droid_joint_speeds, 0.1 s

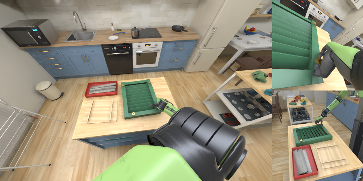R joints -23 38 97 -55 71, 337 -447 54, 0 0 -100, 65 -76 0, 11, tips 17 28 106, 18 64 108, 7 44 66, -10 42 59. Torso joints 920. Base. Head -35 52. Camera 112 -44 818, 51 -35 -79, -57 -82 0

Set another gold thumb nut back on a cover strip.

[0.00, 0.00, 0.00, 0.00, 0.00, 0.90, 0.000, -0.040, 0.000, 0.000, 0.060, 0.010, 0.000, 0.000, 0.016, 0.000, 0.000, 0.010, 0.000, 0.000, 0.000, 0.00, 0.00, 0.00]
